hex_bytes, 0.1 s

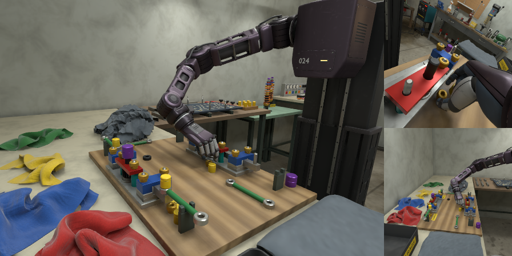R 60 269 692, 27 96 11, 74 -13 -66, 20, tips 13 17 104, 13 62 105, 5 36 62, -8 33 55, -18 33 51. Base. Camera 319, 1 25 97, 100 -3 0

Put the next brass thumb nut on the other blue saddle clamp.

7F57F38108098027E5C24800800800800800800800800800800800800800800800800800800
